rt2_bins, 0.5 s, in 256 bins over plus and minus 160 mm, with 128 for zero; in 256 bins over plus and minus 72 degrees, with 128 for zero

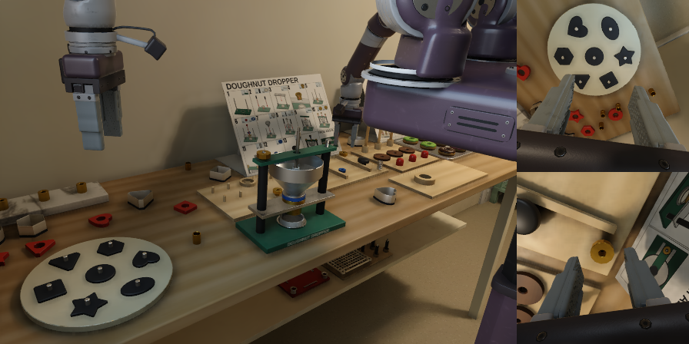R 501 -415 63, 0 0 -100, 92 38 0, 46. L 403 475 290, 0 0 -100, -65 76 0, 60. Base. Camera -169 740 480, 63 -68 -38, -72 -69 3

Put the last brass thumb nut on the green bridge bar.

0 128 127 100 128 128 128 130 128 128 128 128 128 128 92 128 128 128
